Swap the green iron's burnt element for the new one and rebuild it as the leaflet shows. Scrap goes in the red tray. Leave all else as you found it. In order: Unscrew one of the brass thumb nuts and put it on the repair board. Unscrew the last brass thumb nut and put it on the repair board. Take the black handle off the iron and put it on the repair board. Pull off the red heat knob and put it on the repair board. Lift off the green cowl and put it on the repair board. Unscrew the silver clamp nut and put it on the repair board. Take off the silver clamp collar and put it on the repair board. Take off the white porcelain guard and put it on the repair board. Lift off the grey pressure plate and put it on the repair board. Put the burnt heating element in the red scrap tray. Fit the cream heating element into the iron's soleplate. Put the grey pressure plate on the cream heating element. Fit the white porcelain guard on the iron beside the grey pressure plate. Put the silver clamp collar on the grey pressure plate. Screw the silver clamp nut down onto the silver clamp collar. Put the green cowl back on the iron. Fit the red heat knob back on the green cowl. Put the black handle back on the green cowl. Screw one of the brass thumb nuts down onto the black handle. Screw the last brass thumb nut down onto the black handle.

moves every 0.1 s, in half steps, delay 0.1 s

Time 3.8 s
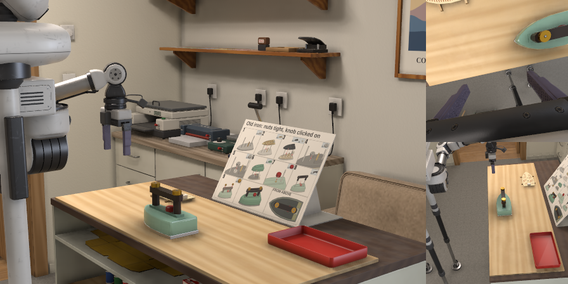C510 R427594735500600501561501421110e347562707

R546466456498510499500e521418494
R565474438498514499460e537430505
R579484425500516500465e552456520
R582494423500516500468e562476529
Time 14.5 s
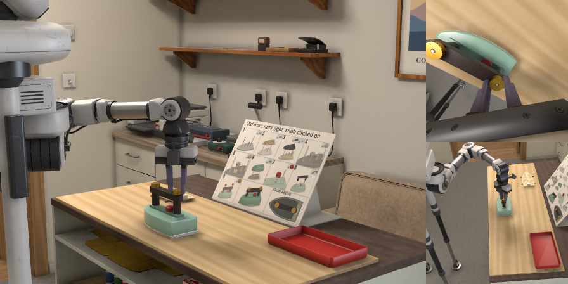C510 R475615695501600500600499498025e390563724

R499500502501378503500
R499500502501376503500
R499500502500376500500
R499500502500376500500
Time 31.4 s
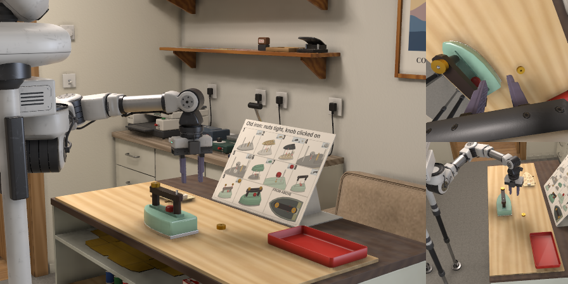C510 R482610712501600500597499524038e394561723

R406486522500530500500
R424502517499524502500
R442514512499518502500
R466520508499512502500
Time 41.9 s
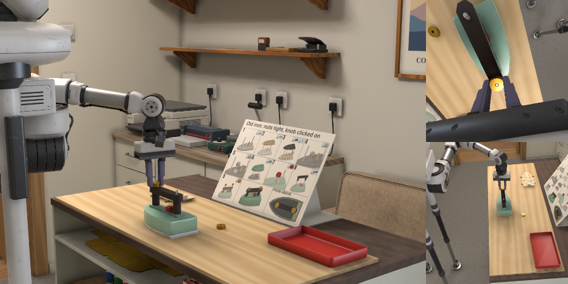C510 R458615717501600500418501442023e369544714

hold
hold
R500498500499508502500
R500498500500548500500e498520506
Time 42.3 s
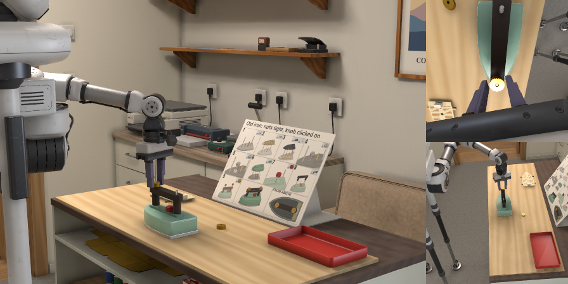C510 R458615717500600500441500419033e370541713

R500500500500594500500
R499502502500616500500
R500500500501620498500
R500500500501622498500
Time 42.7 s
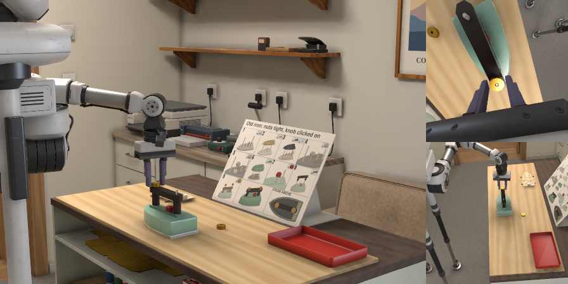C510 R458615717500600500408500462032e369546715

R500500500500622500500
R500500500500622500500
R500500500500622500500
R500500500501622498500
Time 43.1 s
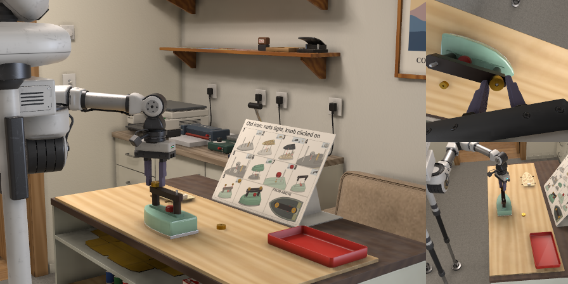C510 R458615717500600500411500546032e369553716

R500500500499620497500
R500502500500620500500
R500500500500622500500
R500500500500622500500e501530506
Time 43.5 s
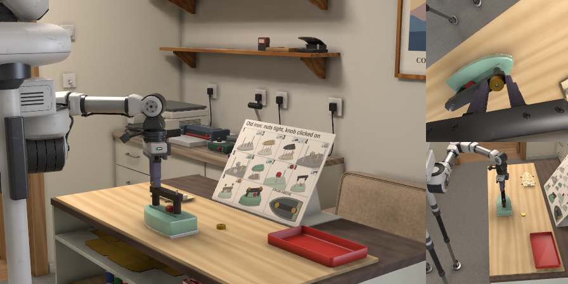C510 R458615717500600500478500598032e368558717

R500500500500622500500
R500500500500622500500
R500500500500620500500
R500500500498620499500
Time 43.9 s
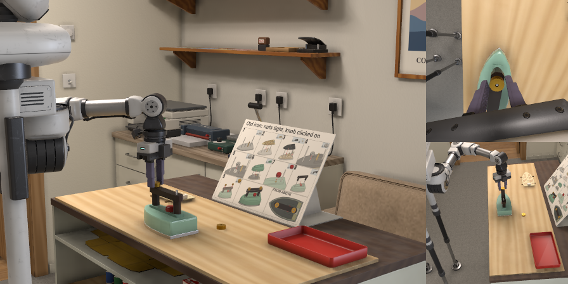C510 R458615717500600500561500579032e369563718

R500500500498622499500
R500500500501622498500
R500502500501622498500
R500500500500622500500
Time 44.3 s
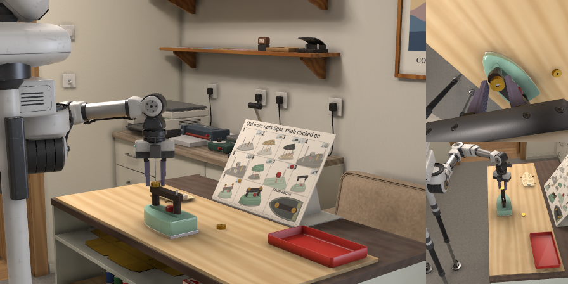C510 R458615717500600500600500504032e369567719

R500500500500622500500
R500500500500620500500e502502501
R500500500500612500484e498482499
R500500500500572500500
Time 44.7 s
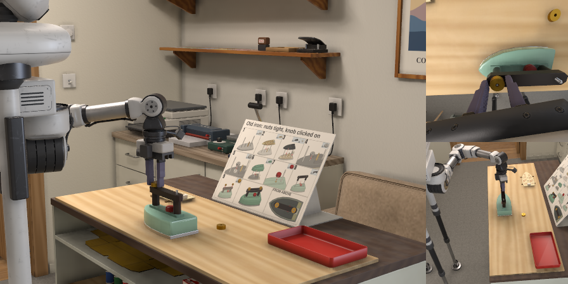C510 R458615717500600500568500426032e369570719

R500500500500530500500
hold
hold
hold
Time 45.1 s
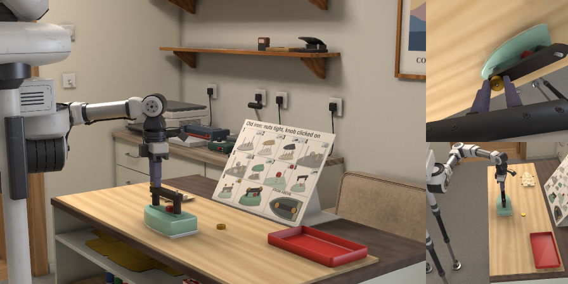C510 R458615717500600500540500408025e369568719

R499500502500450500500
R500500500500402500500
R500500500500380500500
R500500500502378501500
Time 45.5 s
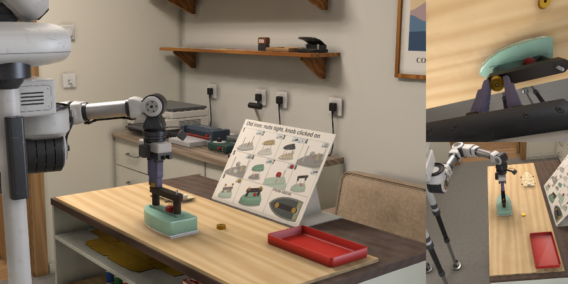C510 R458615717500600500568500426025e369566719

R499500502501378503500
R499500502499378502500
R499500502499378502500
R499500502501378503500
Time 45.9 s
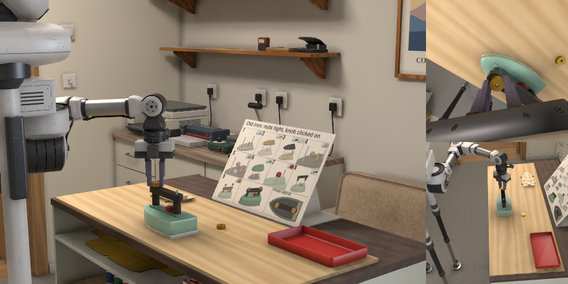C510 R458615717500600500600500505025e368562718

R499500502501378503500
R499500502501378503500
R499500502500378500500
R499500502500378500500
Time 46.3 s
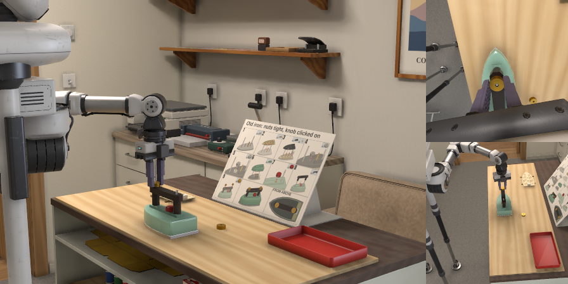C510 R458615717500600500560500580025e368556717

R499500502499380502500
R500500500499380502500
R500500500499378502500
R500500500499378502500
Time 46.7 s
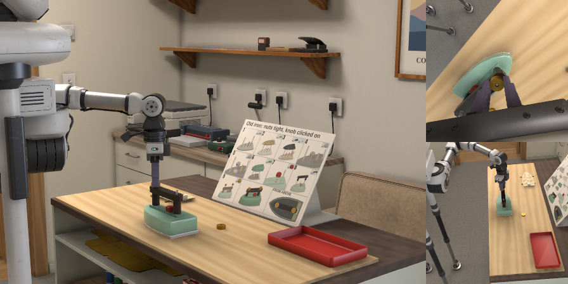C510 R458615717500600500478500598025e368550716

R499500502499378502500
R499500502499378502500e500500500
R499500502499378502500e501508503
R500500500501378503500
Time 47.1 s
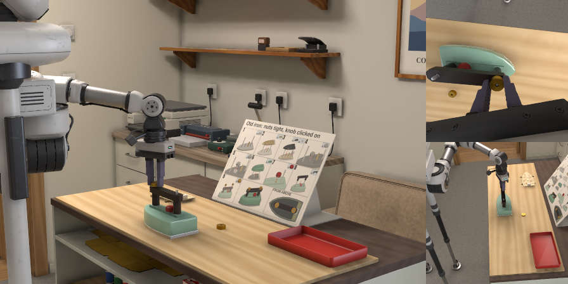C510 R458615717500600500411500546025e369545714

R500500500502378501500e502502501
R500500500501380503500
R500500500499380502500e502488497
R500500500500386500510e503498499
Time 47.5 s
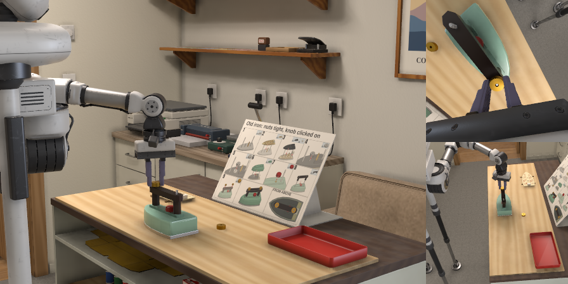C510 R458615717500600500408500461025e369545714

R500500500500426500507e497518505
hold
R500500500499496502500
hold
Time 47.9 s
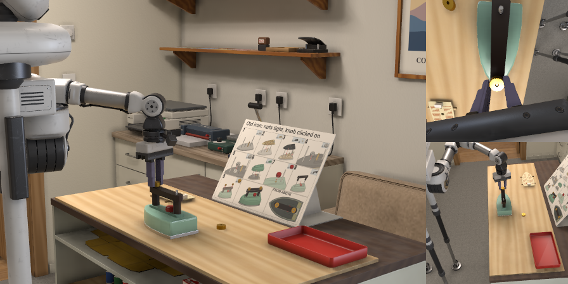C510 R458615717500600500441500419029e369546714

R500500500500500500500
R499500502500508500500
R500500500500548500500
R500500500501592498500
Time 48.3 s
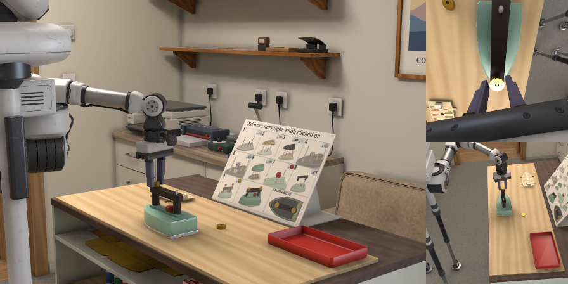C510 R458615717500600500440500420032e369546715

R500500500501616498500
R500500500500622500500
R500500500500622500500
R500500500500622500500e499538509
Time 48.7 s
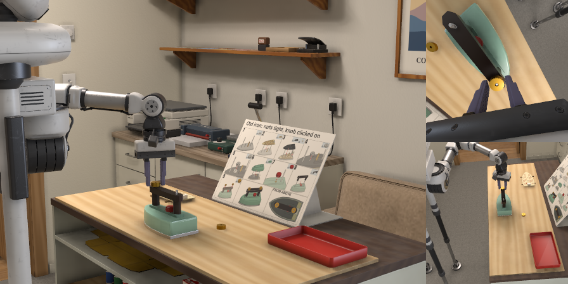C510 R458615717500600500402500483032e369551716

R500500500501622498500
R500500500501622498500
R500500500500620500500
R500500500500620500500
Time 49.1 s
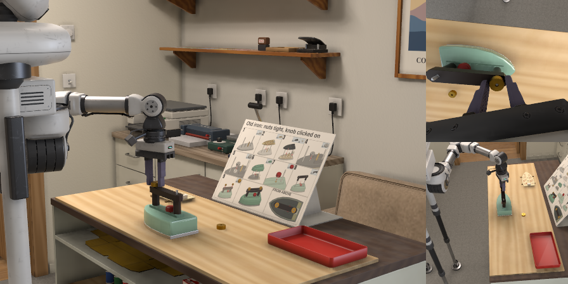C510 R458615717500600500424500564032e368558717

R500502500500622500500
R500500500500622500500
R500500500498622499500
R500500500498620499500
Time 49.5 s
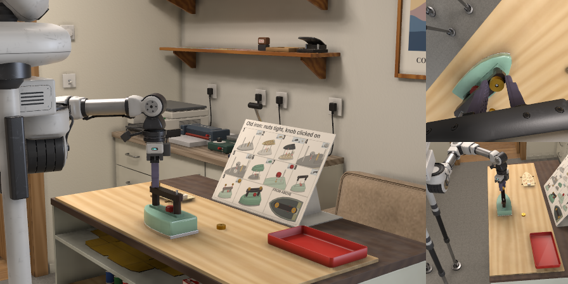C510 R458615717500600500500500600032e369562718

R500500500500620500500
R500500500501622498500
R500500500501622498500
R500500500500622500500
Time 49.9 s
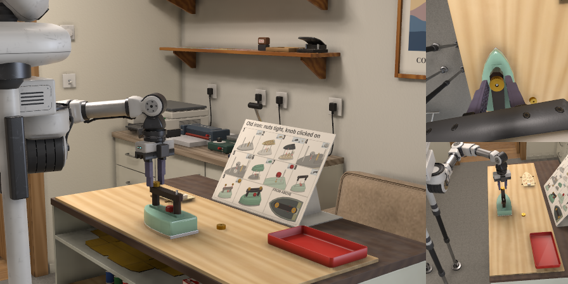C510 R458615717500600500577500564032e369566719

R500500500500622500500
R500500500500622500500
R500500500500620500500e500492500
R500500500500620500500e498482499
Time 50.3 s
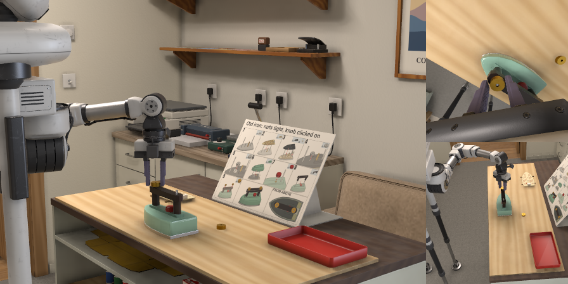C510 R458615717500600500598500482032e369569719

R500500500501622498500
R500500500501614498484
R500500500500572500500
R500500500500528500500
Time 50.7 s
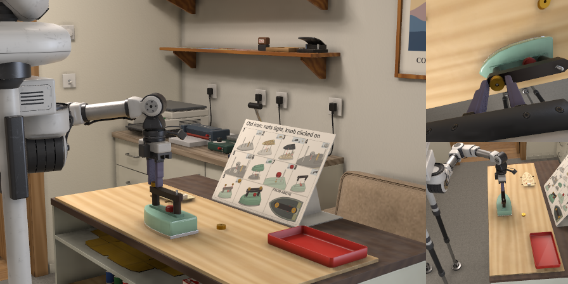C510 R458615717500600500552500414032e369569719

hold
R500500500500500500500
hold
hold
hold
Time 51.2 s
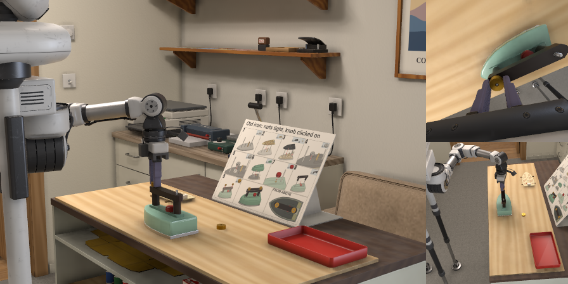C510 R458615717500600500541500409025e369569719

R499500502500454500500
R499500502500408500500
R499500502499386502500
R500500500499386502500
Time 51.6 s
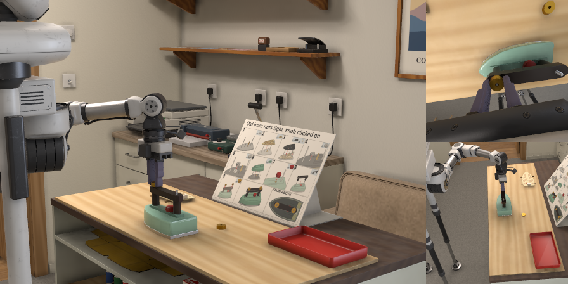C510 R458615717500600500574500432025e369568719

R500500500499384502500
R499500502500384500500
R499500502502386501500
R499500502501386503500
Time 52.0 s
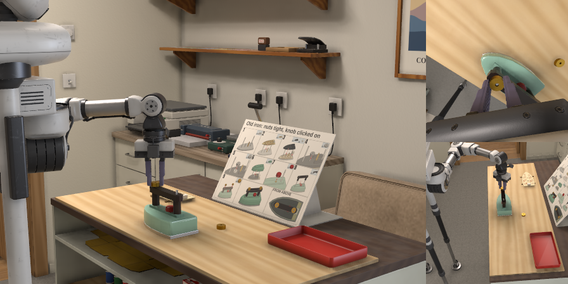C510 R458615717501600500600500508025e369564718

R499500502499384502500e499484497
R499500502500384500500
R499500502500386500500
R500500500499386502500
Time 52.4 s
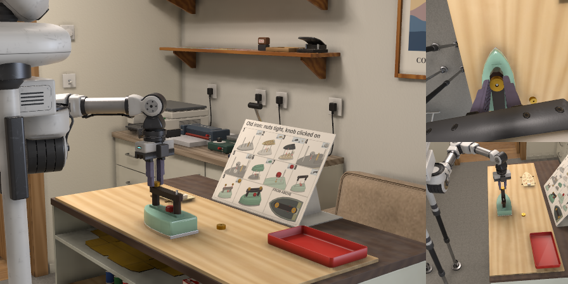C510 R458615717500600500561500579024e368560718

R500500500499386502500
R500500500499386502500
R502500501499384502500
R502500501499384502500e503476495
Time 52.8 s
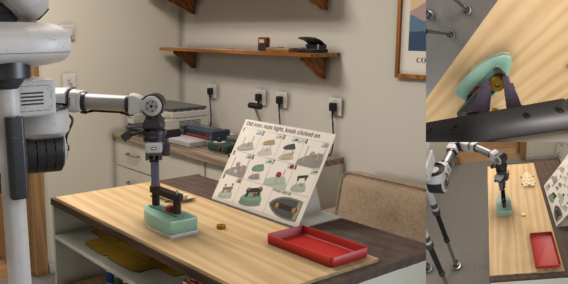C510 R458615717500600500484500599023e368554717

R502500501500386500500
R502500501500386500500
R502500501499386502500
R501500503499384502500
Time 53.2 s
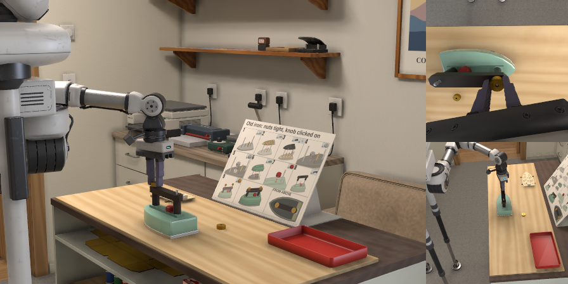C510 R458615717500600500417500555023e368548715

R501500503501384503500e501480496
R501500503502386501500e501506503
R501500503502386501500
R501500503501392503500e504496501
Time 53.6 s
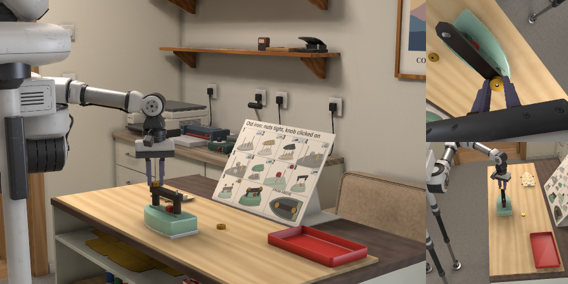C510 R458615717500600500403500477023e369545714

R499498502501430503500e499512504
R499496502
R499498502500496500500e498514503
hold
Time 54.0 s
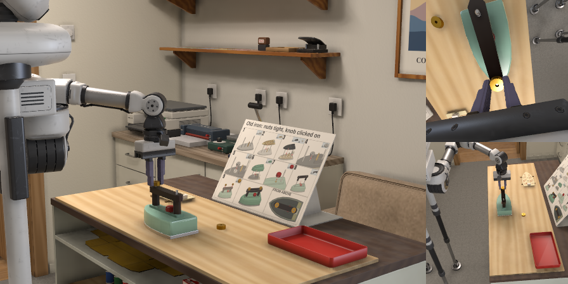C510 R458614717500600500420500439023e369546715

hold
hold
R499480502
R501464503500508500500
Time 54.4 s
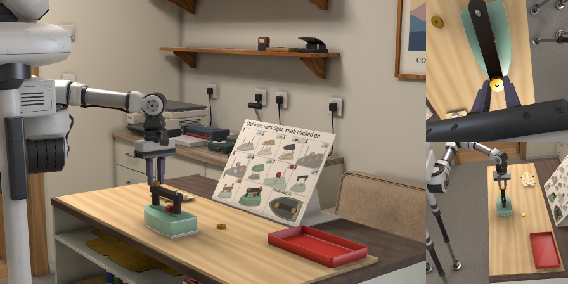C510 R458614717500600500421500439023e369547715

R508462517500540500500
R518474531500574500500
R523492544501592498500
R524506547501596498500
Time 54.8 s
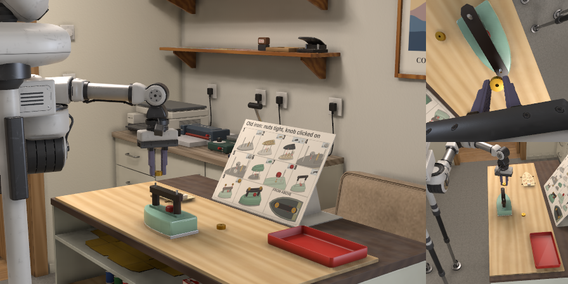C510 R460608722500600500405500470023e370547715

R524516547501598498500
R524520547501598498500
R522526546500596500500
R522530543500596500500
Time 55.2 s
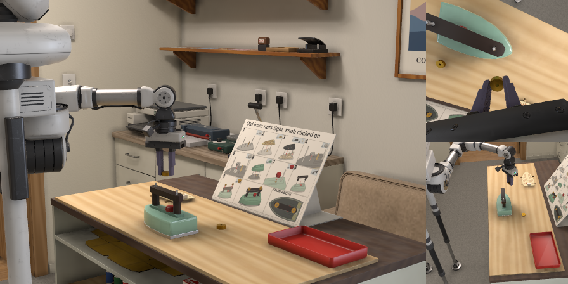C510 R465611732500600500408500539023e376554719

R523532542501598498500
R521534540501598498500
R519540537501596498500
R516542534501596498500
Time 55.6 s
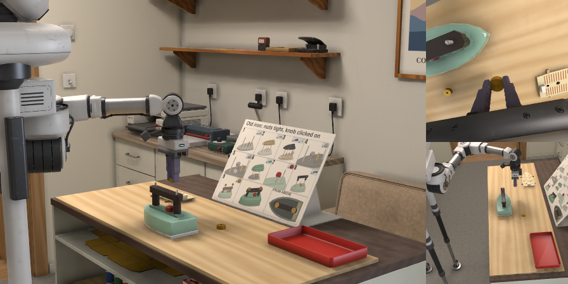C510 R469618741500600500454500589023e381561722

R516544530501598498500
R514548526501598498500
R512552522501596498500
R509552518501596498500
